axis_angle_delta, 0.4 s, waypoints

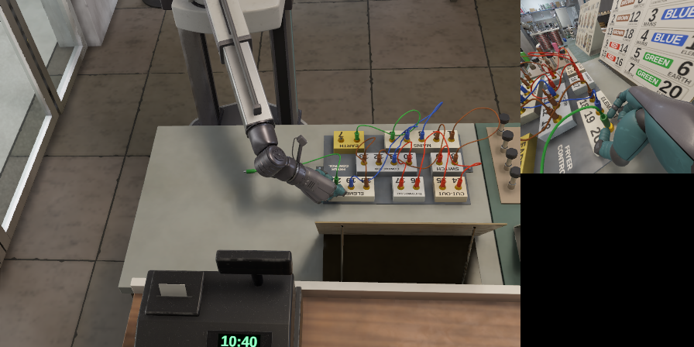R 637 425 37, -59 40 -70, 66 74 -14, 4, tips 18 31 104, 19 65 105, 7 34 81, -8 30 73, -18 31 63. Base. Camera 1809 494 1484, -63 -15 -76, -13 99 -9

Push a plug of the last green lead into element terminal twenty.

position: -0.2 0.4 0.4; gripper: 0.1; thumb: 0.0 0.6 0.0; index: -0.1 -0.8 -0.1; middle: 0.0 0.2 0.6; ring: 0.0 0.2 0.5; little: 0.0 0.1 0.7
base: 0.0 0.0 0.0
